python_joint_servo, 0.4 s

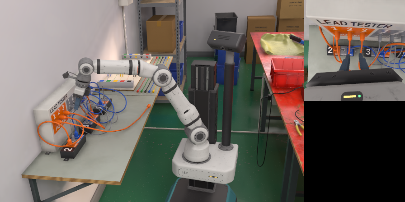R joints 60 23 60 -9 79 14, 337 -556 211, 3 -35 -94, -96 -26 7, 27. Torso joints 228. Base. Camera 1663 315 897, -86 -31 -41, -31 95 -5
arm.servo_j([1.055, 0.395, 1.039, -0.153, 1.387, 0.239])
arm.gripper.move(0.027)
torso.move(0.228)
base.move(0.000, 0.000, 0.000)

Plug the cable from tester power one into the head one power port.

arm.servo_j([1.180, 0.245, 1.248, -0.164, 1.507, -0.187])
